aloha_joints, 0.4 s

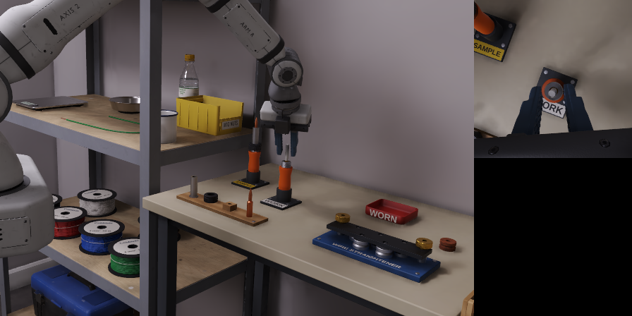R joints 0 45 86 30 35 112, 737 70 137, 28 29 -91, 72 -69 0, 23. Torso joints 581. Base. Camera 30 -1004 449, 45 85 -26, 89 -46 5
[-0.008, 0.787, 1.501, 0.522, 0.617, 1.952, 0.21, 0.581, 0.000, 0.000, 0.000]

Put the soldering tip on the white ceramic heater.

[0.064, 0.669, 1.740, 0.634, 0.531, 1.784, 0.30, 0.581, 0.000, 0.000, 0.000]
